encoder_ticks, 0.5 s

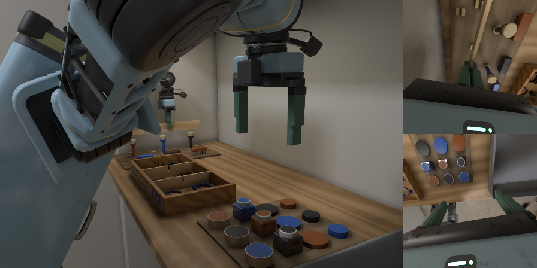R joints 50 114 7 129 125 -96 38, 313 -389 261, 0 0 -100, 0 -100 0, 110. L joints 135 62 -103 71 -84 92 -5, 563 513 127, 1 1 -100, -24 -97 -1, 5. Torso joints 351. Base. Camera -34 -759 358, 51 84 -19, 85 -52 -4
2615,3340,2130,3511,3465,958,2480,110,3585,2748,881,2859,1089,3092,1996,5,351,0,0,2048

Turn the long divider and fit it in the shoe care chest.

2616,3340,2131,3510,3465,957,2479,110,3610,2771,927,3126,1108,3135,2023,0,351,0,0,2048
